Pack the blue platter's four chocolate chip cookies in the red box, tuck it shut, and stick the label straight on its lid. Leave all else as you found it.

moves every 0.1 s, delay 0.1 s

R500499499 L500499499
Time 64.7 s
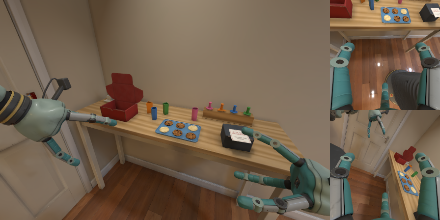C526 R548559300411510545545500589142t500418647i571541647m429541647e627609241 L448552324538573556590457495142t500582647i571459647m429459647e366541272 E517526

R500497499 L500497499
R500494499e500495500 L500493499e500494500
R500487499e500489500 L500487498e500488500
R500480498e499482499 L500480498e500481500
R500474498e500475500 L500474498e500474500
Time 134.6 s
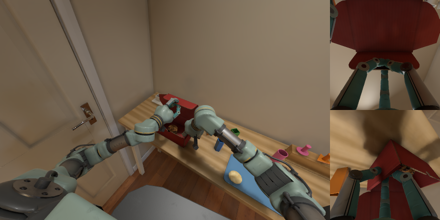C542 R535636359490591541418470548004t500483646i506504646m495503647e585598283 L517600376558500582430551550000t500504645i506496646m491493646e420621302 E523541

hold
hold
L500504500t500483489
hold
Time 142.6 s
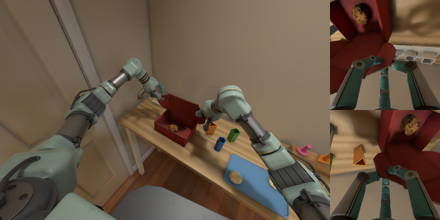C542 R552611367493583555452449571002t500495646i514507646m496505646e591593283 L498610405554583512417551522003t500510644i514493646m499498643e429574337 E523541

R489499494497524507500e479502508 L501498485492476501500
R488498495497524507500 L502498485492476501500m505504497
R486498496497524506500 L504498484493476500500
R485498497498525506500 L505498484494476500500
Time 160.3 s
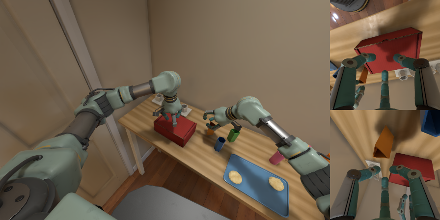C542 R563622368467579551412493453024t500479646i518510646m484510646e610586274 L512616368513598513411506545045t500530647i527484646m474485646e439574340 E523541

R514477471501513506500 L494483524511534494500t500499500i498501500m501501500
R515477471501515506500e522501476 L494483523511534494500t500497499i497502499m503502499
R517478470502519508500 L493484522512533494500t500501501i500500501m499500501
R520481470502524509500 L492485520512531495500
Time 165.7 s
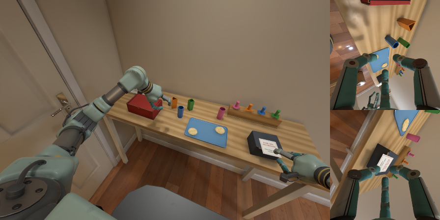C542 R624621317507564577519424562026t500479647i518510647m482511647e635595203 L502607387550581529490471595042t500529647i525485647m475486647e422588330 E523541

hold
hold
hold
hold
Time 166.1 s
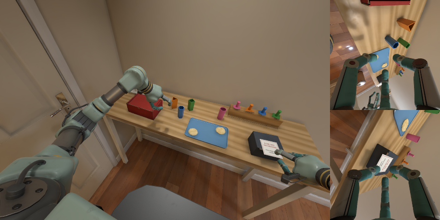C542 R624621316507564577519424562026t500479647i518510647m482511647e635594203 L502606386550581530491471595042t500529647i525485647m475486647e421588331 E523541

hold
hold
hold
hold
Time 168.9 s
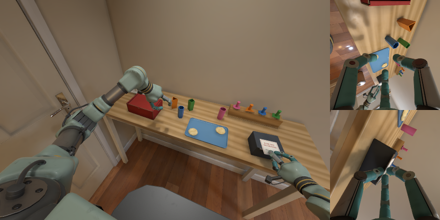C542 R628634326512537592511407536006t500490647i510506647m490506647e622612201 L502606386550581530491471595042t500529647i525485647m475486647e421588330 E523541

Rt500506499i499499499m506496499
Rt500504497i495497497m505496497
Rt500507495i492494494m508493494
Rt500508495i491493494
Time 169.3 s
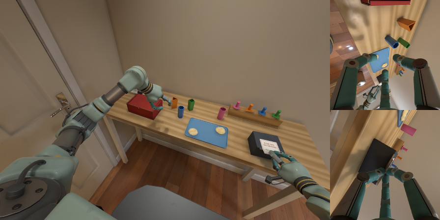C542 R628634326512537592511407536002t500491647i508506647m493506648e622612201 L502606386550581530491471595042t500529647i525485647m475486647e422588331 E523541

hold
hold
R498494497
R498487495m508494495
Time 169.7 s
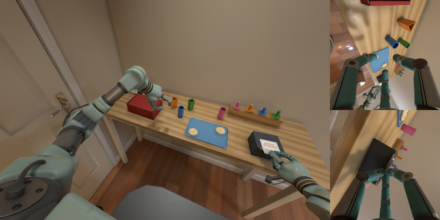C542 R628634326512537592511407536000t500492647i507505646m494506647e622612201 L502606386550581530491471595042t500529647i525485647m475486647e421588330 E523541

R497471491498500501500
R494456488495500502500m508494495
R484443489492501502500
R471440496490503502500
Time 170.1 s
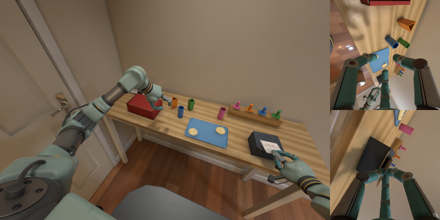C542 R627626324512540591512408538000t500492647i506504646m494505646e626607200 L502606386550581530491471595042t500529647i525485647m475486647e421588330 E523541

R452450509490505500500
R436464522491508499500
R424476532493509497500 L500499500500501501500
R419483537495509497500 L501498500500501502500
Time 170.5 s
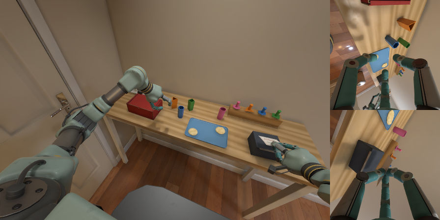C542 R614612327516549586515413547000t500492647i506504646m494505646e624610217 L502606387550581530491471595042t500529647i525485647m475486647e421588331 E523541

R418486539497507496500 L503497501500503504500
R418489539 L505496501500504506500
R418491538499501497500 L508496502500506509500
R418494538500498497500e434512566 L512495502499508511500
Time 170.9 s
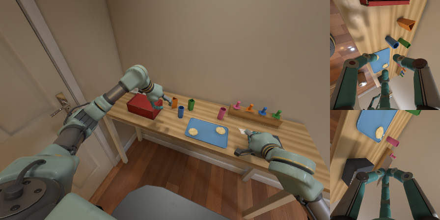C542 R590609338523551583516414549000t500492647i506504646m494505646e605620244 L503606387547583528494471595042t500529647i525485647m475486647e425586332 E523541

R418496538501496498500e440505556 L515495503499510514500
R418497538503494498500e446499548 L517494504499511516500
R418499538504494500500e448496543 L518495505499512517500
R419500537504495500500e448493540 L519495505500512517500
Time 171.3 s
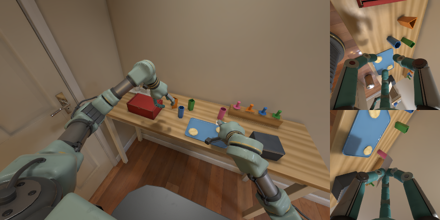C542 R565608350522550584512413548000t500492647i506504646m494505646e587621260 L507605388538590523508472596042t500529647i525485647m475486647e434580337 E523541

R422501536e447491537 L519497506500512517500
R424502535503498501500e446489534 L519498506500511516500
R426503534503501502500i492495496e444486532 L519500506499510515500
R428505533503502503500e443484529 L519502506499510515500
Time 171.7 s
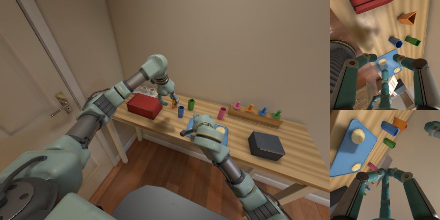C542 R544608360519547586511412546000t500492647i506504646m494505646e575619268 L512605390526595519522475594042t500529647i525485647m475486647e443575340 E523541

R429505532503504504500e441481528 L519503506500509514500
R433505531503505504500e442477526 L519503506500509513500
R444504525e454475524 L516503505500507511500
R458503518501504502500e469475521 L512501503500505508500
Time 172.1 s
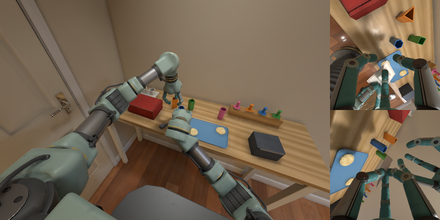C542 R523610371520546587516411543000t500492647i506504646m494505646e557615276 L517606392513598516535480591042t500529647i525485647m475486647e456571342 E523541

R475501510 L507500501500503505500
hold
hold
R499498499
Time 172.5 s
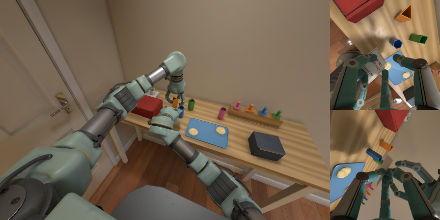C542 R512612376523545586519411542000t500492647i506504646m494505646e549609281 L520607394507599515541483590042t500529647i525485647m475486647e463569342 E523541

hold
hold
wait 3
R502498498
hold
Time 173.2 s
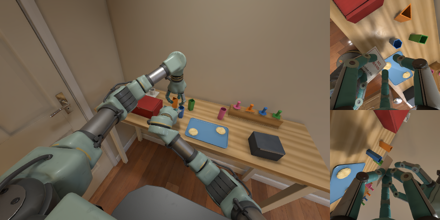C542 R512611376522545586519411542000t500492647i506504646m494505646e549608282 L520607394507599515541483590042t500529647i525485647m475486647e463569342 E523541

hold
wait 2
Re506495504
Re512489509
Re518483513
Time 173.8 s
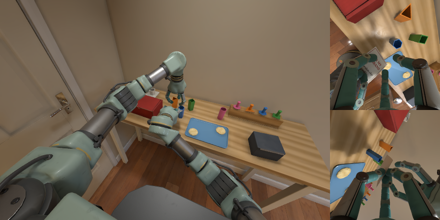C542 R512611376522545586519411542000t500492647i506504646m494505646e550608282 L520607394507599515541483590042t500529647i525485647m475486647e463569342 E523541

Re519480515
hold
hold
hold
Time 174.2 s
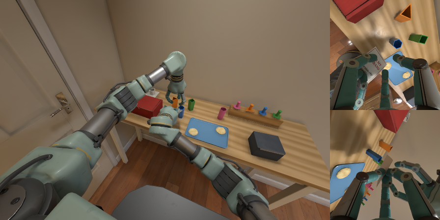C542 R512611376522545586519411542000t500492647i506504646m494505646e554603285 L520607394507599515541483590042t500529647i525485647m475486647e463569342 E523541

hold
hold
hold
B502506500
B506515500
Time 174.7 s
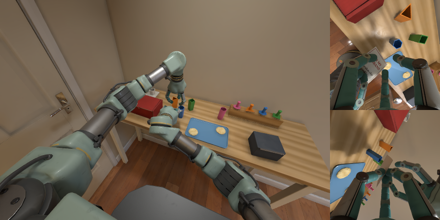C542 R512611376522545586519411542000t500492647i506504646m494505646e554603286 L520607394507599515541483590042t500529647i525485647m475486647e462569342 E523541

B512527499
R496500502500500500500 B517537499
B520547500
B523554500
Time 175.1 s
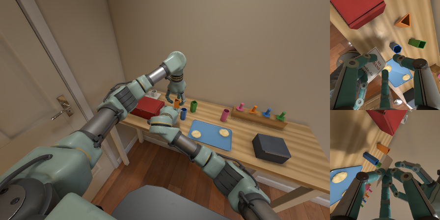C541 R512611377522545586519411542000t500492647i506504646m494505646e553603288 L519607395507599516541483590042t500529647i525485647m475486647e461569344 E523541

B525559499
B526561499
B526561499
B525559499
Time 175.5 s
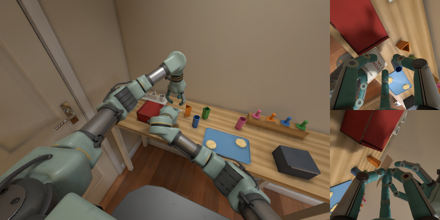C542 R512611376522545586519411542000t500492647i506504646m494505646e552603288 L520607394507599515541483590042t500529647i525485647m475486647e460569344 E523541

B523554499
B520547500
R502498497 B517538500
B512529500
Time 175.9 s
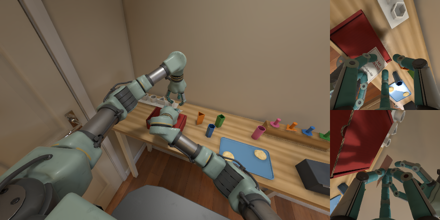C542 R513611375522545586519411542000t500492647i506504646m494505646e555603286 L520607393507599515540483590042t500529647i525485647m475486647e463568342 E523541

B507517500
hold
hold
hold
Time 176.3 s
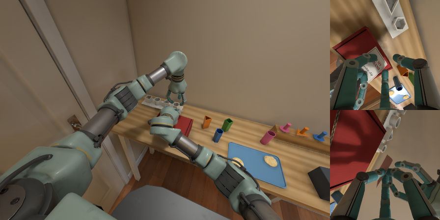C542 R513611375522545586519411542000t500492647i506504646m494505646e556604284 L521607393507599515541483590042t500529647i525485647m475486647e464568341 E523541

hold
hold
hold
hold
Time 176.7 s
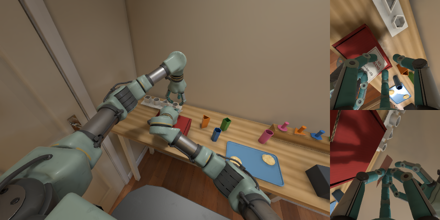C542 R512611376522545586519411542000t500492647i506504646m494505646e554603286 L519607394507599515541483590042t500529647i525485647m475486647e462569342 E523541

hold
hold
hold
hold
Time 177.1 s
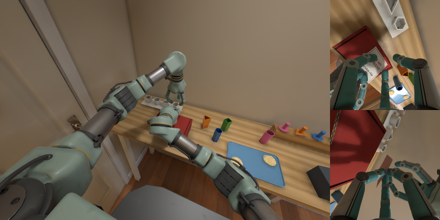C542 R512611376522545586519411542000t500492647i506504646m494505646e555603285 L520607394507599515541483590042t500529647i525485647m475486647e463569342 E523541

hold
hold
hold
R500504496 L499505496
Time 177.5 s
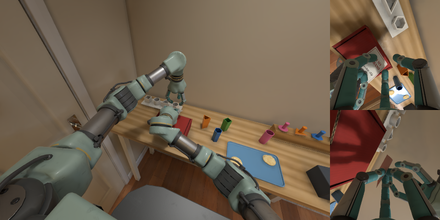C542 R512611376522545586519411542000t500492647i506504646m494505646e554603286 L520607394507599515541483590042t500529647i525485647m475486647e463569342 E523541

R499510494499500501500 L499513493
R497519492497499501500 L497524491
R496525490496499502500 L496532489
R495529489496499502500 L494537488
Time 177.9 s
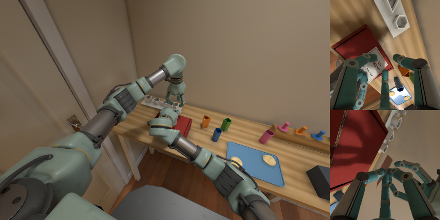C542 R512614375522546586519412542000t500492647i506504646m494505646e554604285 L519610393507599515541483590042t500529647i525485647m475486647e461571342 E523541

R495529489496499502500e501509494 L494538488501501500500
R496523491496499502500 L495534490
R497517493496499502500 L497530492
R499510495496500502500 L499523494
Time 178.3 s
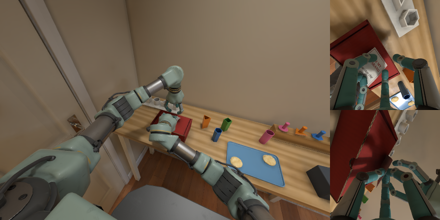C542 R510623372520551584521414547000t500492647i506504646m494505646e554608282 L518623390507598516541483589042t500529647i525485647m475486647e457580339 E523541

R500505496 L499519496
R500502497498500501500 L500514497
R500500498 L500510498
L500506498
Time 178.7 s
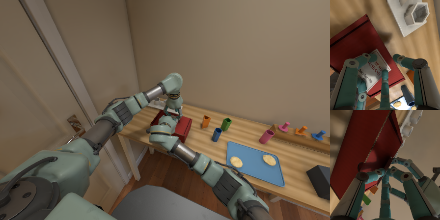C542 R510626371519554582522416550000t500492647i506504646m494505646e554608282 L517629389507598516541482589042t500529647i525485647m475486647e457583338 E523541

hold
Lm500499500
hold
hold
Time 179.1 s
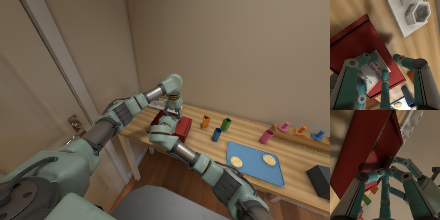C542 R510626372519554582522416550000t500492647i506504646m494505646e554608282 L517629389507598516541482589042t500529647i525486646m475486646e457584339 E523541

R501497500t500504499i496497498m504497498
R501495500t500499500i499500500m501500500 Li500499501
R501495500t500498500i501501500m499501500 Lm500498501
R501495500t500497500i503501500m498501500
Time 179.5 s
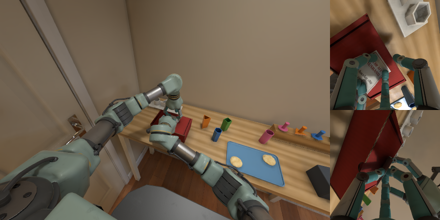C542 R510626372519554582522416550000t500492647i506505646m493505647e554608283 L517629389507598516541482589042t500529647i525486646m475486646e457584339 E523541

R500495498t500497499i504502499m497502499
R500495497t500492500i507504500m493504500
R499496496t500492499i507504500
R499496495t500494498m494503500
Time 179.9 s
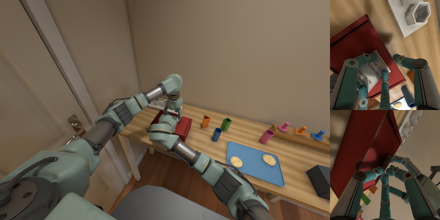C542 R510625372519554582522416550009t500485648i510506646m490507646e554608283 L517629389507598516541482589042t500529647i525486646m475486646e457584339 E523541

R498496494m497501500
R498495493
R497495492t500503498 Lm500498501
R498495493t500503498 Li502499502
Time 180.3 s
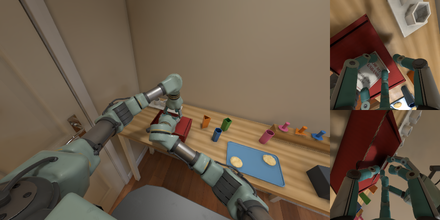C542 R509624371519554582522416550022t500478646i515509646m485509646e553609282 L517629389507598516541482589040t500529647i523486646m476485646e457584338 E523541

R498496494t500504499 Li503498502
R499496495 Li504498502
R499497496t500504500 Lm497499502
Li505498502
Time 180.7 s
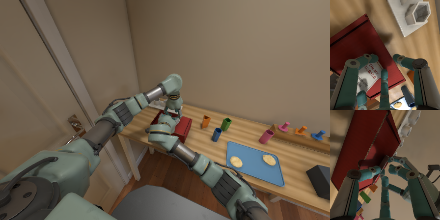C542 R509623370519554582522416550021t500481646i515509646m485509646e553609282 L517629389508598516541482589040t500529647i523486646m477485646e457584339 E523541

Rt500503500 Li506497502m496499502
hold
Li506497502m495499502
Li507497502
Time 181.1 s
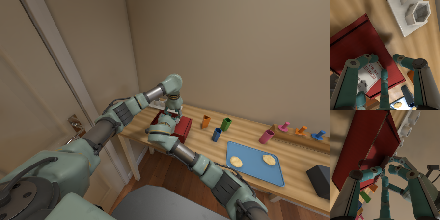C542 R509623370519554582522416550019t500482647i515509646m485509646e553609282 L517629389508598516541482589040t500529647i523486646m477485646e457584339 E523541

R500498498 Lm494500502
Li508496502
R500497498 Lm493500501
R500497497
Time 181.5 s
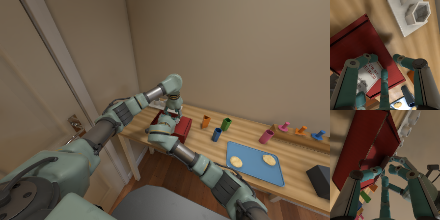C542 R509623370519554582522416550019t500483647i515509646m485509646e553609282 L517629389508598516541482589041t500529647i524486646m477485646e457584339 E523541

R499497497 Li507496502
R499497496 Li508496503m494499502
R499497496
Rt500501499 Lm496498502
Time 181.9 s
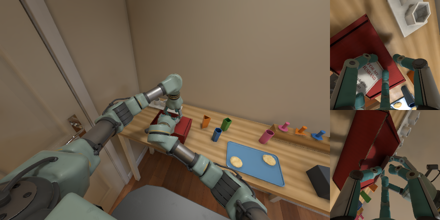C542 R508622369519554582522416550019t500483646i515509646m485509646e552609281 L517629389507598516541482589042t500529647i524486646m474487646e457584339 E523541

R500498497t500499500
R501498498
Li508496503m496497502
hold
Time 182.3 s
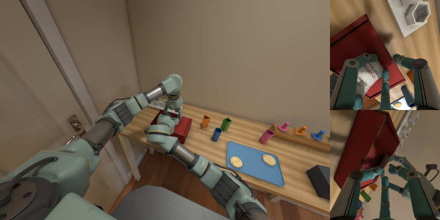C542 R508622368519554582522416550019t500483646i515509646m485509646e552610281 L517629389507598516541482589042t500529647i525486646m474487647e457584339 E523541

Lm497497502
hold
Li508496502m497496501
hold
L499501498
L499498498i508496502m497496501
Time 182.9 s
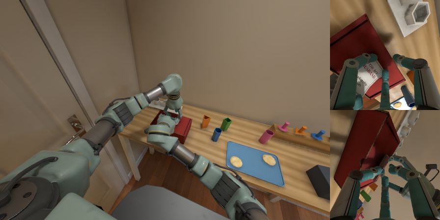C542 R508622368519554582522416550019t500483646i515509646m485509646e552610281 L517629389507598516541482589043t500529647i525486646m474486647e457584339 E523541

L499495498
L500492498
Li505497502
R500498498 Li501498501m502501500
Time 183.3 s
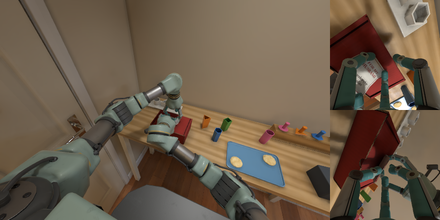C542 R508622368519554582522416550019t500483646i515509646m485509646e552610281 L517628389507598516541483589050t500529647i532482648m472483648e457583338 E523541

Li495502499m503502499
Li493504498m503503499
L500497498
hold
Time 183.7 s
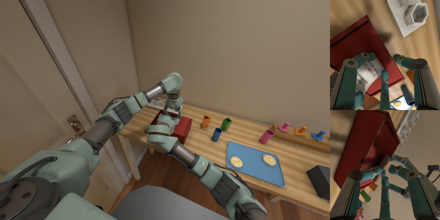C542 R508622368519554582522416550019t500483646i515509646m485509646e552610281 L517627389507598516541482589044t500529647i527485647m474485647e457582339 E523541

L500498497
L500498494
L500499491
L500500488
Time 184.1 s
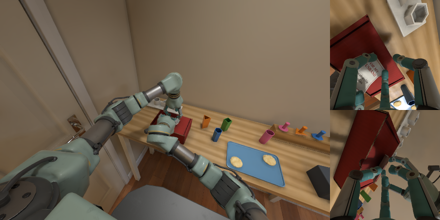C542 R508622368519554582522416550019t500483646i515509646m485509646e552610281 L517627388507598516541482589043t500529647i526485647m475485647e456583338 E523541

L499502487
L499505489
L500507492
L500508495
